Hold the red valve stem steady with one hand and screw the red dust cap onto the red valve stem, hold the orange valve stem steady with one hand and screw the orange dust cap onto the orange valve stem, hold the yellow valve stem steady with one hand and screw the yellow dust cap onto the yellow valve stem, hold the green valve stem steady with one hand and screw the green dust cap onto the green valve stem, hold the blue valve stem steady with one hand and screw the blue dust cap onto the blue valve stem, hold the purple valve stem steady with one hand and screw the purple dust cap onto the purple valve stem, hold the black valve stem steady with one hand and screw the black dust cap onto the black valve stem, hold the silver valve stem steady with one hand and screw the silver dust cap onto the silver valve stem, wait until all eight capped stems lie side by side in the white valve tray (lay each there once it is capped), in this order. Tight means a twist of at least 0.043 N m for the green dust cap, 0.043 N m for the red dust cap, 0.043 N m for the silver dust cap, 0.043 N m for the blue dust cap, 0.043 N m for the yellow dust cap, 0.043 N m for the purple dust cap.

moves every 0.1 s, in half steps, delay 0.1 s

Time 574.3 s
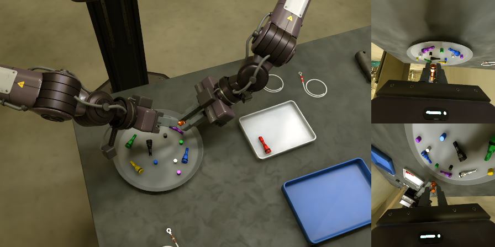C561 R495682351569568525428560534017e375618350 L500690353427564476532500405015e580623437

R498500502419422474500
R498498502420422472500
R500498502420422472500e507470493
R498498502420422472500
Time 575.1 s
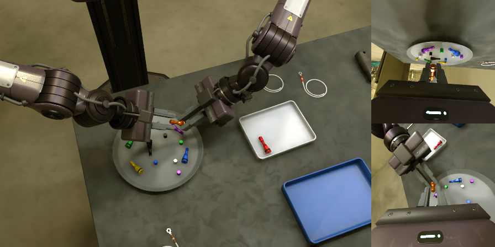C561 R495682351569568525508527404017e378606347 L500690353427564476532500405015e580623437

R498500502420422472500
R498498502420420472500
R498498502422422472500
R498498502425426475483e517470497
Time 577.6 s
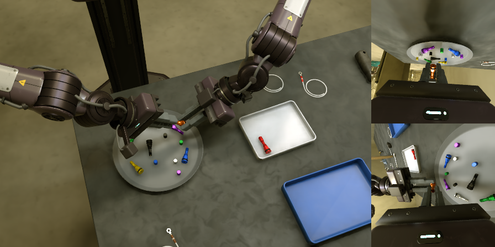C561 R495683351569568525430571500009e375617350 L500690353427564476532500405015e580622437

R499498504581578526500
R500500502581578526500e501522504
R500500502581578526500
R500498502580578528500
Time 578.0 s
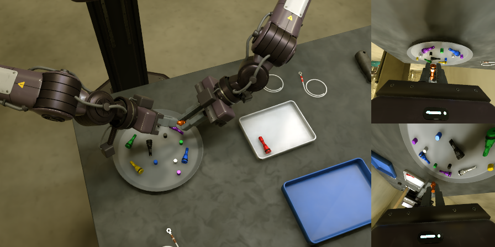C561 R495683351569568524442531575009e375623351 L501690353427564476532500405015e580622437

R499498504580580528500
R500498502581580526500
R500498502581578526500e503520507
R498500502580578528500
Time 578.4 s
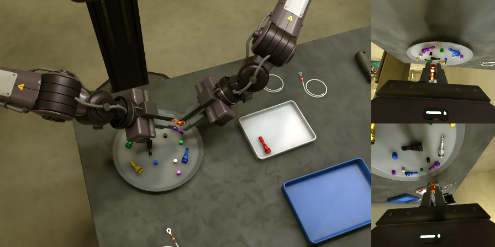C561 R495683351569568524498468595009e375628353 L501690353427564476531500405015e580622437

R498500502580580528500
R498500502580580528500
R500500502581578526500
R500500502575574525500e507518505
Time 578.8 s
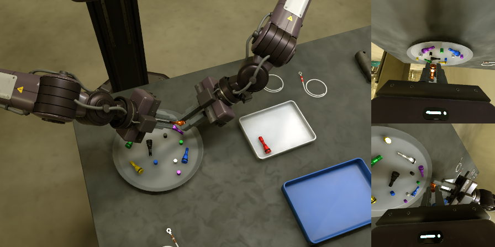C561 R495683351569568524555429543010e376634355 L500690353427564476531500405015e580622437

R500498502546546516500
R500498502515516505500
hold
hold
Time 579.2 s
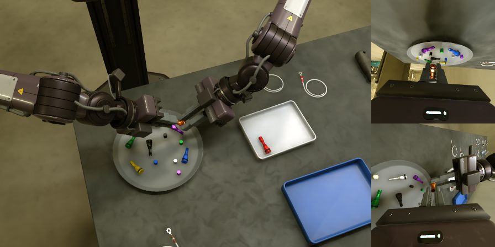C561 R495683351569568524570428504009e376635355 L501690353427564476531500405015e580622437

R498498502500500500515
R498498502500500500511
hold
hold
hold
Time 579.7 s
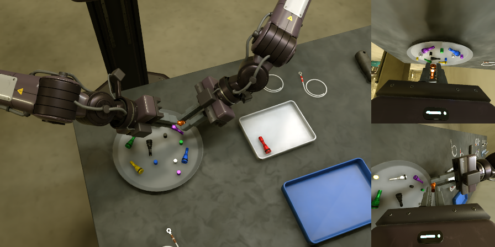C561 R495683351569568524570428505023e376635355 L500690353427564476532500405015e580622437

hold
hold
R494494499
R488488498
R480482497
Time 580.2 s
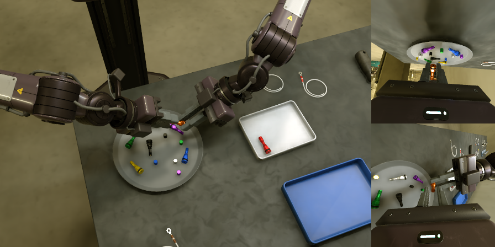C561 R495682351569568524570428504020e375634356 L501690353427564476532500405015e580622437

R476480496 L500498502500502498500
R478490498493494507500 L510498500495506491500
R479504504483488517500 L525500496489516482500
R473520514470476531500 L552502495479532468500
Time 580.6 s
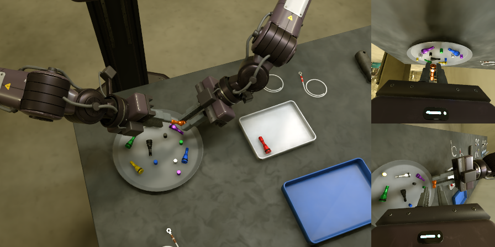C561 R490679350565572523572431509020e374631354 L502690353430567477528496404015e580621436

R462534522459464546500 L575502491472548454500
R453540526453454559500e590426449 L594502488469564444500
R444540527456448563500e613394449 L604504488472576438500
R441536522466454557500e601404467 L610504487478586439500
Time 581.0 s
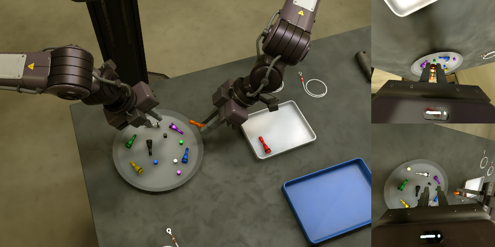C561 R481687355529595511581469549020e391616345 L520690350450585486481473406015e579612427

R447532523478466543500e582432486 L610506487484588440500
R458526521489482527500e550450495 L608508487493586446500
R471518515496494511500e521468498 L606512486500578455500e461454436
R484508509e506482499 L598512485504560468500e465460447
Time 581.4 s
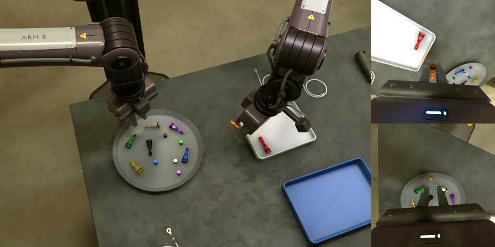C561 R471694359500600500573500568020e403604343 L545693347484599500419487442015e573601415

R495502507500498500500e502486498 L588508485504538478500
Re502492498 L565510491502520488500
L540506495
R498498502 L518502499
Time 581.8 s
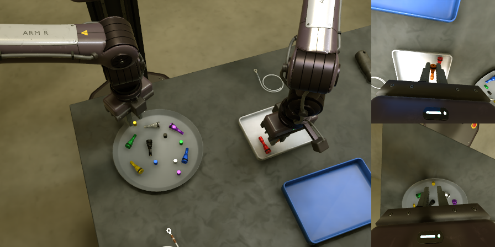C561 R470695360500600500572500569020e403602343 L562695344498600505406500465015e570598410

hold
hold
hold
hold
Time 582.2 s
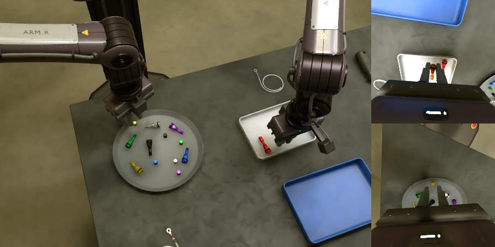C561 R470695360500600500572500569020e403602343 L564695344498600504406500465015e570598410

hold
R500504502 L498502502
R498508502e508494501 L498508502
R498514502e506490499 L498514502
R497520504e506494499 L496520501
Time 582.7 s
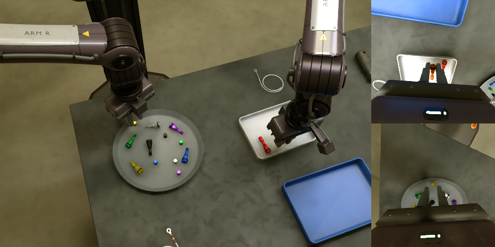C561 R470696360500600500572500569020e404601343 L564697344498600504406499465015e570599410

R498524502 L496522501
R498522502 L498522502
R498516502 L498516502
R498510502500500500480 L497510504500500498515
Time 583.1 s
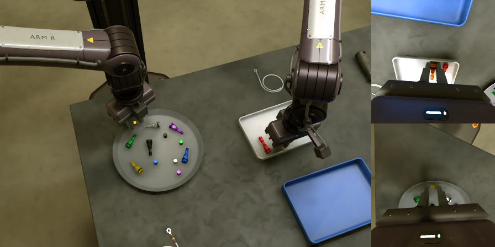C561 R470701360500600500572500569020e405603343 L564702344498600504406499465015e569602409

L498502502500500498506
L498498502
hold
hold
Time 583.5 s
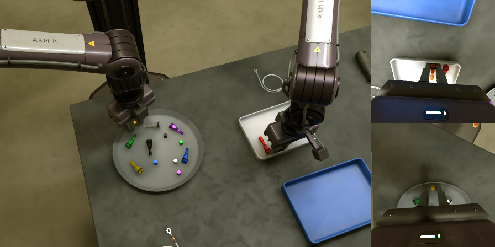C561 R470702360500600500572500569012e406603343 L564703344499600505406500465022e569602408

hold
L498496502
R498490502 L498486502
R498476502 L498474502
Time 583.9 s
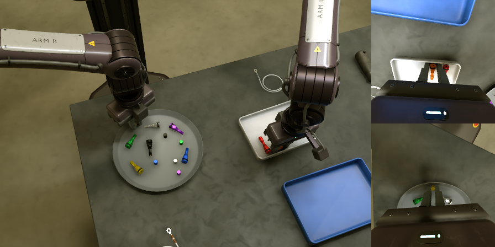C561 R470702360499600500572500569009e405603343 L564703344499600505406500465021e569601408

R498462502500498498500 L493456503
R498454502501492496500 L486448501500498500505
R498460500501474492500 L464458496500494500500
R498472500502454486500e465480504 L439474491498490500500
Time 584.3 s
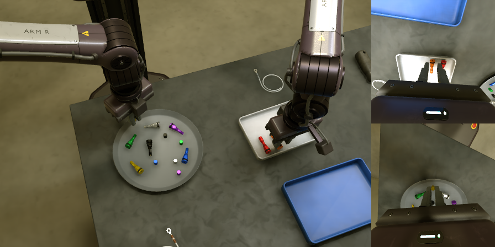C561 R470694360502600500568498573009e401598343 L562694343498600504407500463021e570597409

R496482497502432478500e444484506 L407486484498486498500e473490469
R496484497499412469500e427492509 L384492479498482498500e456486452
R496482497492404464500e420494514 L370494477498480498500e451496447
R498482500486402463500e424498519 L365500480498478500500e439496441
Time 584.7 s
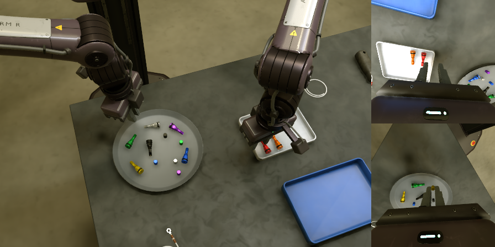C561 R470690359519598506516491598009e386595345 L540691339499600503412501453026e562596401

R500482500481402460500e425502523 L367502481498478500500e431498441
R500482498475402459500e426504526 L370504479498478500500e427510442
R500480498467406456500e432506529 L370508479498480500500e422520448
R498480498463408455500e438508530 L370510479498480500500e407508449
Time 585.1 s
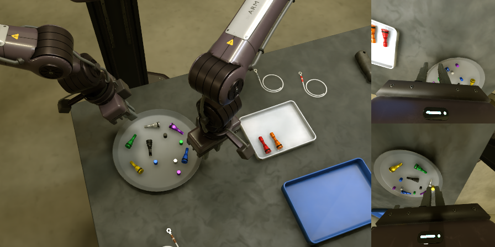C561 R470686359541590513445513582009e370596351 L510692334500600502421501439026e547597389

R498480498457412454500e444510531 L372512479498484500500e399508454
R498480500454416451500e454510530 L380510481498488500500e401516462
R500482500453426455500 L401510487498492500500
R500484500456440460500 L429508489
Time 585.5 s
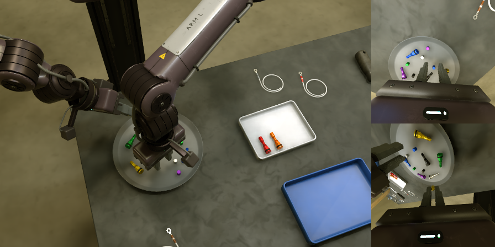C561 R470681358561577520421557523009e358597358 L482695329500600501429501430026e526599381

R502488502469458470500 L460504495
R502492502479474482500 L486500500
R504496503489488492500 L498500502
R504498503496496497500
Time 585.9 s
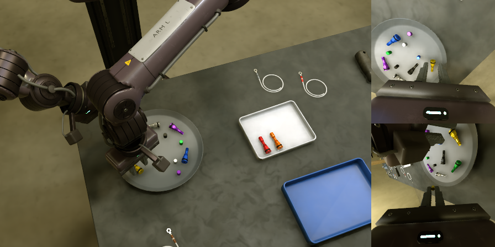C561 R469679357569568523433573488009e355599360 L474696327501600500429501429026e520601380

hold
hold
hold
hold
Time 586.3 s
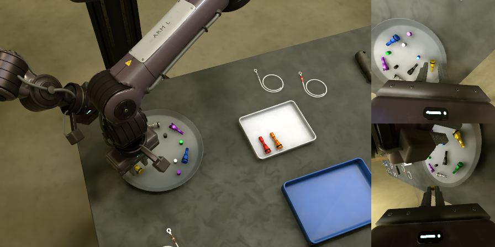C561 R470679357570568523433573487009e355599360 L474696327500600500429500430026e520601380

hold
hold
hold
R504498503 L505498505
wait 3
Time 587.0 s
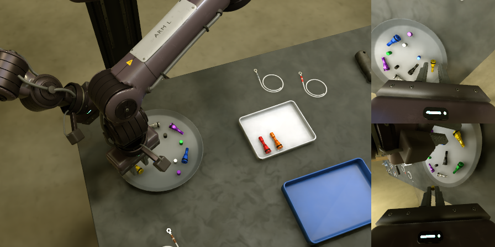C561 R470679357570568523433573487009e355599360 L475696327500600500429500430026e521601380

L502502502
L502506502
L503514505
L503520505
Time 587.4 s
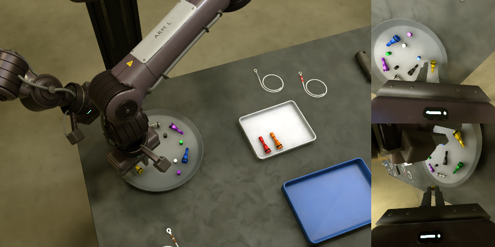C561 R470679357570568523433573487009e355599360 L475697327500600500429500430026e521602380

L502524502
L502522502
L501516504
L502508502500500500474
